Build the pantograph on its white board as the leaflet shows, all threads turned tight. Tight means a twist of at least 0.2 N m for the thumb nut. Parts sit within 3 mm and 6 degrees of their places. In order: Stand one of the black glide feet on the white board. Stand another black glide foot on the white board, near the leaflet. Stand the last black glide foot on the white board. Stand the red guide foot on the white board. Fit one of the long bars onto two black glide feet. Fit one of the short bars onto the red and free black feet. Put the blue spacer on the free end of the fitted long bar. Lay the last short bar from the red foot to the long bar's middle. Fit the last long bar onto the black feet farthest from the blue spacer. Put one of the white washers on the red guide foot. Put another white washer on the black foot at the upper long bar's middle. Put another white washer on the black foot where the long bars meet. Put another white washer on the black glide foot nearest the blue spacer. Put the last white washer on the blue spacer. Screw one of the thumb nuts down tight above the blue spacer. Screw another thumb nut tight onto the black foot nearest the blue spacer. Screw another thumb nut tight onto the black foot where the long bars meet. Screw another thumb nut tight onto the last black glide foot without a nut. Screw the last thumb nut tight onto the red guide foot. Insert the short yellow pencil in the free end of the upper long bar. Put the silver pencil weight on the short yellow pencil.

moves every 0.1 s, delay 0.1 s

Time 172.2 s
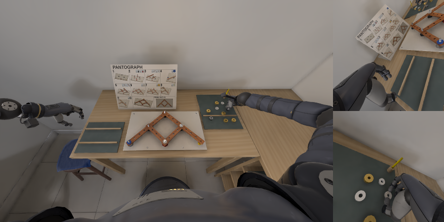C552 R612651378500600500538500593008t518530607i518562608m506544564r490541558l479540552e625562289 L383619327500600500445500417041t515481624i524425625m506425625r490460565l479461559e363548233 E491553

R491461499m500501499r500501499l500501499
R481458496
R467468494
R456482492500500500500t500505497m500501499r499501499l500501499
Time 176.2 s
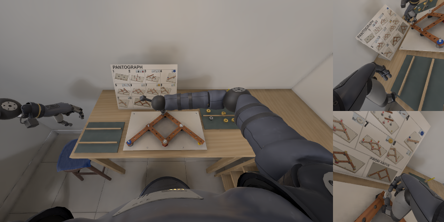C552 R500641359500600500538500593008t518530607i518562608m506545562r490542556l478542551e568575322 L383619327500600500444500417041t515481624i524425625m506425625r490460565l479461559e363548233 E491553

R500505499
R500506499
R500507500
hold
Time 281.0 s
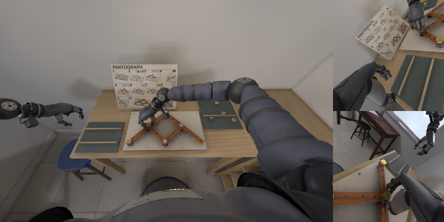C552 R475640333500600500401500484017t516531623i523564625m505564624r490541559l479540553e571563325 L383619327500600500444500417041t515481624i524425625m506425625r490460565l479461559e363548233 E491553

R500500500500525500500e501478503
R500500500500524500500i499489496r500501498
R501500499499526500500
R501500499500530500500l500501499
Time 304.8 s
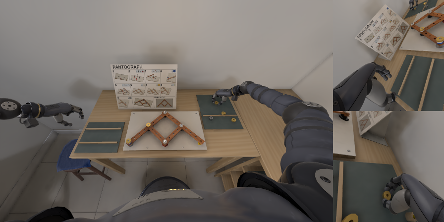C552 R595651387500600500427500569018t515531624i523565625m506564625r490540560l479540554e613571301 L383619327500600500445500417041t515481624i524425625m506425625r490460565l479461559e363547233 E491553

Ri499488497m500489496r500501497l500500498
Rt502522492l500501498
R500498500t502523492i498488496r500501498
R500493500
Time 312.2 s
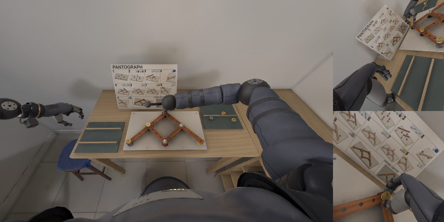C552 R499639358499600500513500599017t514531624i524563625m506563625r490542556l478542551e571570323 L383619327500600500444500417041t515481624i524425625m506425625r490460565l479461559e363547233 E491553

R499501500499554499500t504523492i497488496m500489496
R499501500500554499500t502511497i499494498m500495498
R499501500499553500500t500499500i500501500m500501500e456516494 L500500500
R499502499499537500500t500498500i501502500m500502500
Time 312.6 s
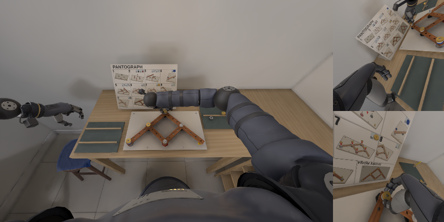C552 R499639359499600501581500559018t513530624i524564625m507564625r490542556l478542551e553577322 L383619327500600500445500417041t515481624i524425625m506425625r490460565l479461559e363547233 E491553

R499502498499516499500t501498500i500503500m500502500
R501501498t501497500i500504500m500503500
Rt501497500i500504500
Rt500497500i500502500
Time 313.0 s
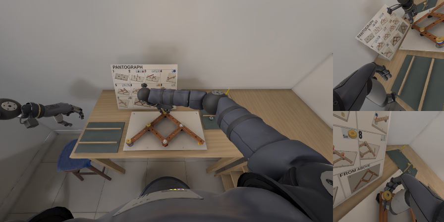C552 R499640358500600500593500538025t514527624i524567625m507568625r490542556l478542551e549578321 L383619327500600500445500417041t515481624i524425625m506425625r490460565l479461559e363547233 E491553

Rt501498500m500501500r500498503l500499501
R500500500500493500500i499500500r500498506l501498505
R500500500500473500500r500499505l500499504
R501500500500455500500r500500503l501499506e534484507
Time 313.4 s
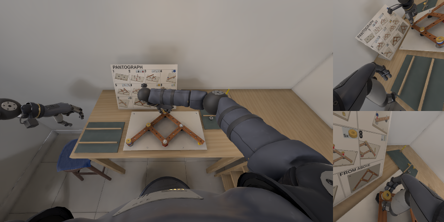C552 R499640358500600500588500547029t515525624i524569625m507569625r490540560l478540554e553577322 L383619327500600500445500417041t515481624i524425625m506425625r490460565l479461559e364547233 E491553

R502499499500449500500r500500502
R502499499500448500500r500500502l501499504
R501500499499447500500r500500502l500500502e545482499
R500500500499447501500r500500502
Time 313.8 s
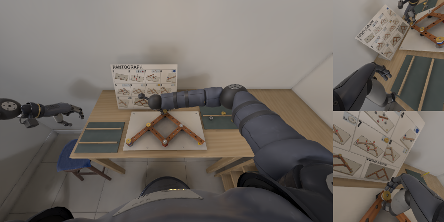C552 R499640358500600500529500596029t515525624i524569625m507569625r490541563l479539559e572569323 L383619327500600500444500417041t515481624i524425625m506425625r490460565l479461559e363547233 E491553

R501499500500448501500r500500502e541481494
R502499500500448501500
R501499500499450500500r500500501e525479495
R500500501499454501500e509469501
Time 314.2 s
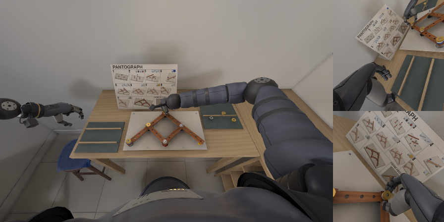C552 R500639357501600499451501587029t515525624i524569625m507569625r490541565l478539559e586560321 L383619327500600500444500417041t515481624i524425625m506425625r490460565l479461559e363547233 E491553

R500499502500465501500
R500499502500476501500
R500499501500481501500e490478505 L500500500
R500499501500482500500
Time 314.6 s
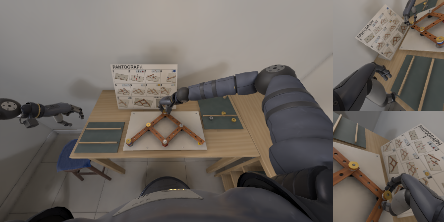C552 R500640358500600499416501554029t515525624i524569625m506569625r490541565l478539559e585549323 L383619327500600500445500417041t515481624i524425625m506425625r490460565l479461559e364547233 E491553

R501499502500483500500e498498501
R500500502500482500500e510523496
R501501500500478500500e512536494
R501500500500474500500e507540493
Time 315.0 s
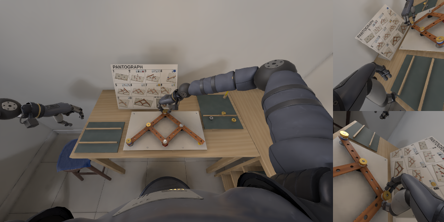C552 R500639358501600500404501529029t515525624i524569625m506569625r490541565l478539559e586555322 L383619327500600500445500417041t515481624i524425625m506425625r490460565l479461559e364547233 E491553

R501499500500473500500e500537494
R500500500500469500500e490535496
R499500500500459500500t501508499i500497500m500496499
R499501500500451500500t500504500i500496500m500495500
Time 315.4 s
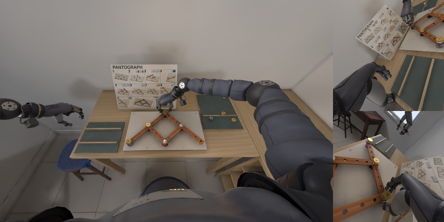C552 R500639358501600500401501483029t515525624i524569625m506569625r490541565l478539559e581570321 L383619327500600500445500417041t515481624i524425625m506425625r490460565l479461559e363547233 E491553

R499500501500448500500t500504500i500491500m500495500
R499499500500453500500t500497500i500496500m500501500
R500499500500471500500t500502500i499500500m500499500
R501499500501495500500t501513497i499497499m500495498r500500498l501500498
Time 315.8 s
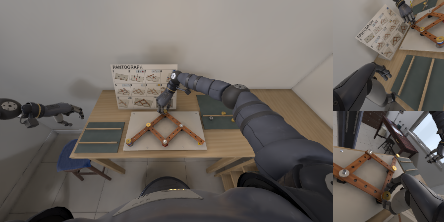C552 R499639358500600500436499423023t515527624i524564626m506566625r490541565l478539559e562572323 L383620327500600500445500417041t515481624i524425625m506425625r490460565l479461559e364547233 E491553

R502500500501524499500t502520494i499493497m499490496r500500497
R502500500500545499500t501512497i499495498m500494498l501500497e551500492
R502500499500552500500t502513496i499493498m500494498r500500497
R501499499500550501500t502516495i498491497m500492497r500500497l501500498e546490490
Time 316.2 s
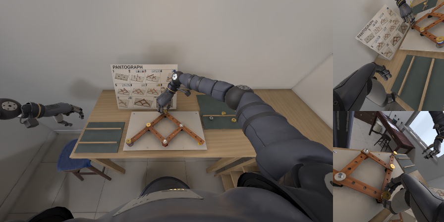C552 R499639359501600500410501456019t515531624i524565625m506564625r490540563l479539557e578572321 L383619327500600500444500417041t515481624i524425625m506425625r490460565l479461559e363547233 E491553

R500499499500541501500t503518494i498489497m499491496l501500498e530479496
R500500499500532500500t504521492i498488496m499489495r500500497l500500498e517469501
R500500499500529500500t504524491i498487496m500488495l500500498e506462505
R500499499501527500500m500489496r500501497l500500498
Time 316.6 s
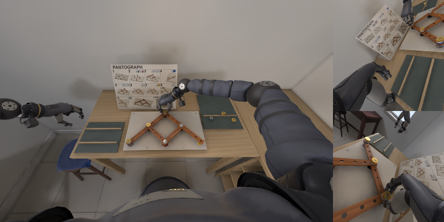C552 R500639358501600500401501513017t515531623i523565625m505563624r490540560l479539554e587559321 L383619327500600500445500417041t515481624i524425625m506425625r490460565l479461559e363547233 E491553

R500499499500524500500l500501498e495467505
R500499499500522501500r500501498
R500500499500521500500e497489502 Le500499500
R500500499499521500500
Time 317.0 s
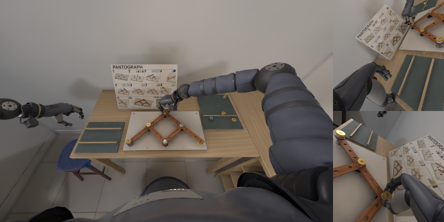C552 R500639358500600500412500547017t514532623i523565625m506564625r490541557l478540552e585550322 L383619327500600500445500417041t515481624i524425625m506425625r490460565l479461559e364547233 E491553

R500500499499523500500t504523491r500501499l500501499
R500500499500532500500
R500500499500541500500e495526499
R499500500500548500500
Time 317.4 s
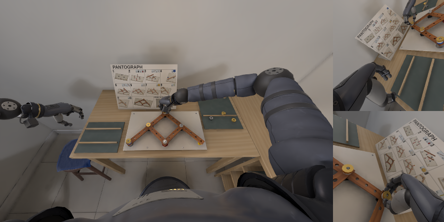C552 R499639358500600499439501579017t514532623i523565625m506564625r490542556l478541551e586559321 L383619327500600500444500417041t515481624i524425625m506425625r490460565l479461559e363547233 E491553

R499500500500552500500e471520506
R499499500500554500500
R499500500500554499500
R499500500500554499500e454519503
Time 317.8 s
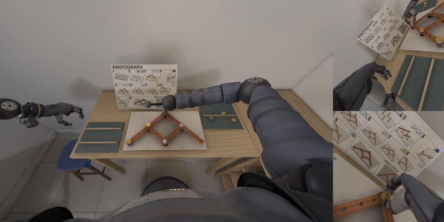C552 R499639358499600500512500599017t515532623i523565625m506563625r490542556l478541551e571568323 L383619327500600500445500417041t515481624i524425625m506425625r490460565l479461559e363547233 E491553

R499499500499554499500t503521492i498488496m500490496r499501500
R500499501499555499500t502510497i499495498m500495498r500501500e455517497
R500500501499554499500t501500500i500501500m500501500r500499500
R500500499499538499500t501499500i500502500m500502500r500499500
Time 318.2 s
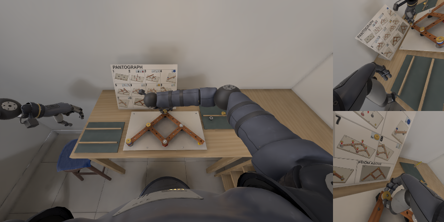C552 R499639359499600501581500559018t514530624i523564625m505564625r490543556l478541551e552576322 L383619327500600500444500417041t515481624i524425625m506425625r490460565l479461559e363547233 E491553

R500499499499516500500t501498500i500504500m500503500
R501500499t501497500i500503500m500503500
hold
Rt500497500i500500501m500501500r500500501l500500501
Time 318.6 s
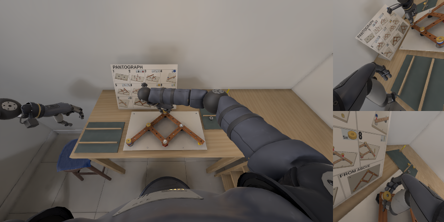C552 R499639358499600500592501538025t514528624i523568625m506568625r490542556l478541551e549577322 L383619327500600500444500417041t515481624i524425625m506425625r490460565l479461559e363547233 E491553

Rt500498500m500501500r500500503l500500503
R500500499500494500500t500498500i501500500r500499504l500499503
R500500500500473500500i500501500r500499507l501498505e519490505
R501500500500455500500t501499501l501499503
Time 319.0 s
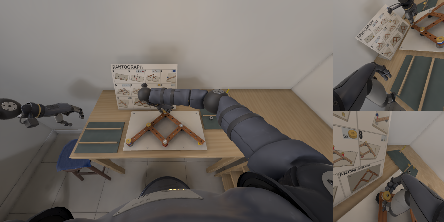C552 R499639358499600500588501547028t514525624i524568625m506569625r490541560l478541554e553575323 L383620327500600500444500417041t515481624i524425625m506425625r490460565l479461559e364547233 E491553

R502500499500449500500m501501500r500500504l500500503
R501500499500447500500r500500502l500500502e543482502
R501499499500447500500r500500502
R501499499500448500500e543481496
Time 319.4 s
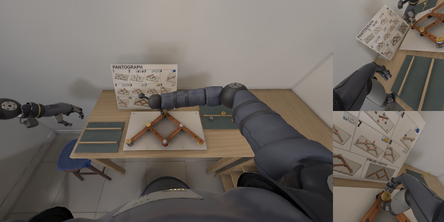C552 R499639358500600500529500596030t515524625i523569626m506570625r490540565l478540558e571568324 L383619327500600500444500417041t515481624i524425625m506425625r490460565l479461559e363547233 E491553

R501500500500448501500l501500501
R501500500499448501500e533480494
R501500500499451500500
R500499501500455501500l500499501e512475499
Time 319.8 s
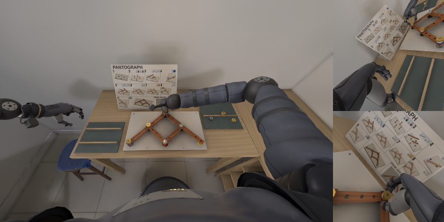C552 R499639358501600499452501588030t515524625i523569626m507570625r490540566l479540559e585559322 L383619327500600500444500417041t515481624i524425625m506425625r490460565l479461559e363547233 E491553

R500499502500465501500
R500499502500476501500
R500500501499481501500
R501500501500482500500
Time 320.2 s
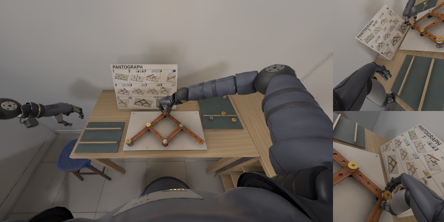C552 R500639358500600499416501554030t515524625i523569626m507570625r490540566l479539560e584549323 L383619327500600500444500417041t515481624i524425625m506425625r490460565l479461559e363547233 E491553

R501499502501483500500e496497502
R500499501500482500500e505516498
R500500500500478500500e510534495
R501501500500474500500e508541493
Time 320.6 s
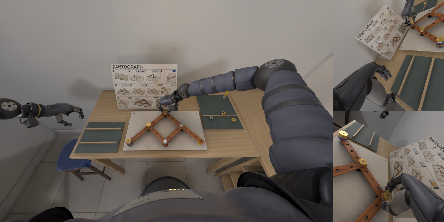C552 R500639358501600500404501529030t515524625i523569626m507570625r490540566l479539560e586555322 L383620327500600500445500417041t515481624i524425625m506425625r490460565l479461559e364547233 E491553

R501500500500473500500e501539494
R500499501500470500500t500502500i500497500m500497500e491535496
R500501500500461500500t500507498i500497499m500498499e476531501
R500501500500452500500t500505500i500495500m500497501
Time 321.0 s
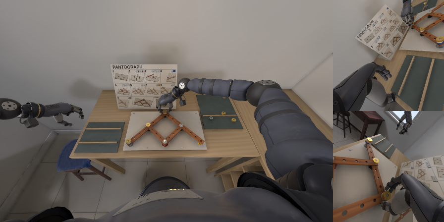C552 R500639358501600500401501485028t515525625i523568626m507569625r490540566l479539560e581570320 L383619327500600500444500417041t515481624i524425625m506425625r490460565l479461559e363547233 E491553

R499500500500447500500t500504500i500495500m500496500
R499499501500451500500i500501500
R500499500500470500500t500505499i500498499m500498499
R501499500501493499500t501516495i499493498m499495498r500500497l501501498
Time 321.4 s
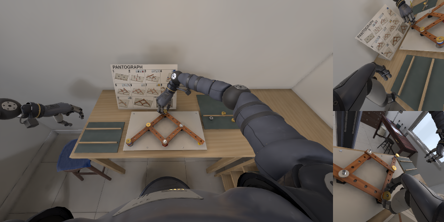C552 R500639358499600499435499424022t516528625i524566625m506565625r490540566l479539560e562572323 L383619327500600500445500417041t515481624i524425625m506425625r490460565l479461559e364547233 E491553

R501500500501521499500t502526490i498487496m499490495e525498498
R501500500501543499500t502526490i498488496m499489495r500500497l501500497
R501500499500551500500t502526490i498487496m500487495r500500497l500500497
R500499499500549500500r500500497e545491490 L500500499
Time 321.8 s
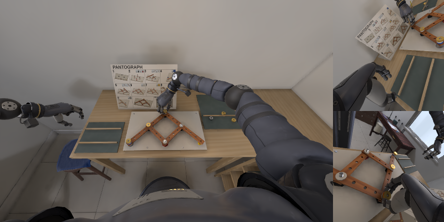C552 R500640358501600500411501455017t516532624i523563625m506565624r490540563l479539557e578572321 L383619327500600500444500417041t515481624i524425625m506425625r490460565l479461559e363547233 E491553

R499499500500541500500r500500497l500500498e532478495
R499499500501533500500r500500497l501501498e518469501
R500499500501529500500e507462505
R501500500500527500500r500501497l500501498 L500500501
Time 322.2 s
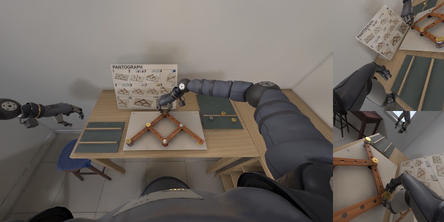C552 R499640358501600500401501512017t516531624i523563625m506564625r490540559l479540554e587560321 L383619327500600500444500417041t515481624i524425625m506425625r490460565l479461559e363547233 E491553

R501500500500525500500e493467506
R501499500500522500500e492471505
R501500500499520500500r499501499l500501498
R500500500499521500500
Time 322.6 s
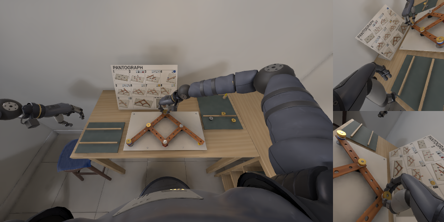C552 R500640358501600500411501546017t516531624i523563625m506564625r490541557l479541552e585550322 L383620327500600500444500417041t515481624i524425625m506425625r490460565l479461559e364547234 E491553

R500500499500523500500
R501500499500531500500r500501499e503523497
R500500500500540500500
R500500500500547500500e485523502
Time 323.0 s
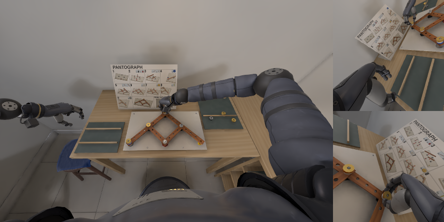C552 R499639358500600499438501578017t515532624i523563625m506565625r490542556l478542551e586559321 L383619327500600500444500417041t515481624i524425625m506425625r490460565l479461559e363547233 E491553

R500500500500551500500
R500500500500553499500e463519507
R500500500500554499500
R500500500500554499500e455516504 L500499500
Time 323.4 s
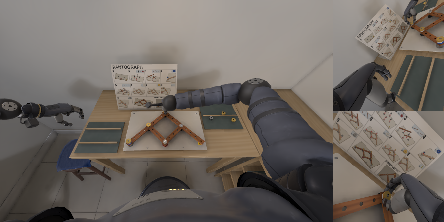C552 R499639358499600500511501599017t516531624i523563625m507564625r490542556l478542551e572568323 L383619327500600500444500417041t515481624i524425625m506425625r490460565l479461559e363547233 E491553

R500499500500554499500t503524491
R500499500500553499500t501512497i499494499m500494498
R500500500500553500500t500499500i500501500m500500501e459517494
R501500499500539500500t500499500i500502500m500502500
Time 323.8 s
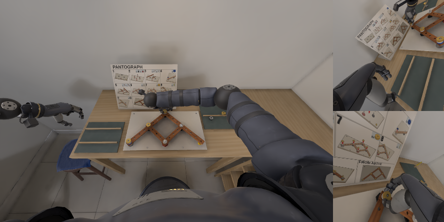C552 R499639358499600500580500560018t516531624i523563625m507565625r490542556l478542551e553576322 L383619327500600500445500417041t515481624i524425625m506425625r490460565l479461559e364547233 E491553

R500500499500516499500t500498500i500503500m500503500 L500500499
R500500499500503500500t500497500i500503500m500503499
R500499500500500500500t500496500i500503500m500503500
Rm500502500
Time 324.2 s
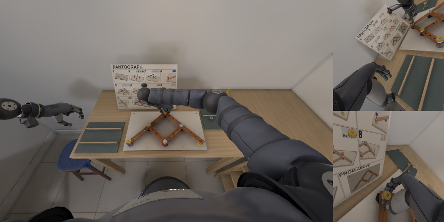C552 R499639358500600500593500538025t515528624i524567625m507568625r490542556l478542551e549577322 L383619327500600500444500417041t515481624i524425625m506425625r490460565l479461559e363547233 E491553

Rm500499500
R500500501500486500500t500498500m500499500r500498503l500499501
R501500501500464500500r500498506l500498505e528490505
R502500499500451500500t500499500m500501500r500498506l500499504 L501499500
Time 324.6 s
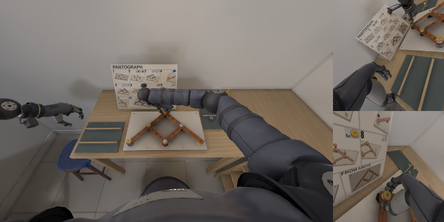C552 R499639358500600500585500552029t515525624i524569625m507569625r490541557l478541551e555575323 L383619327501600500444500417041t515481624i524425625m506425625r490460565l479461559e364547233 E491553

R502500498500448501500l501498504e543481504
R502500499500447501500r500500502l501499504
R501500500500447500500r500500502l501499504
R500500499500448500500r500500502l500501503e540481496
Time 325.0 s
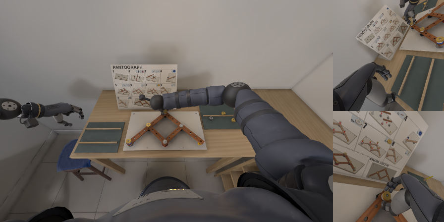C552 R499640358500600500521500598030t515524624i524569625m507570625r490540563l479539557e573568323 L383619327500600500445500417041t515481624i524425625m506425625r490460565l479461559e363547233 E491553

R501499500500448500500r500500502l500500501
R501499500499449501500r500500502l500500501
R501500500499452501500e519476497
R501500501500458501500
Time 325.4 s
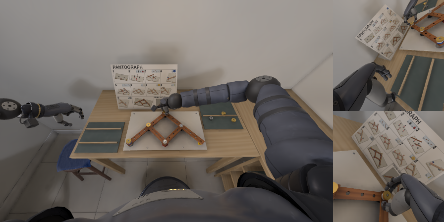C552 R499640357501600499445501584030t515524624i524569625m507570625r490540565l479539559e586558321 L383619327500600500444500417041t515481624i524425625m506425625r490460565l479461559e363547233 E491553

R500499502500470501500
R500499502500479501500
R500499501500481500500
R501499501500482500500
